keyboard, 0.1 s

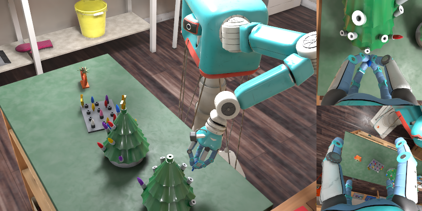R -85 481 1505, 0 100 0, 17 0 -98, 126, tips 0 -73 123, 72 0 123, 0 72 123, -72 0 123. L 128 859 802, -38 89 -26, -92 -35 16, 7, tips 0 9 123, 10 0 123, 0 -11 123, -10 0 123. Base. Camera 970, 1 62 79, 100 -1 0

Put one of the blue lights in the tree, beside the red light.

L> f3 s2 x7
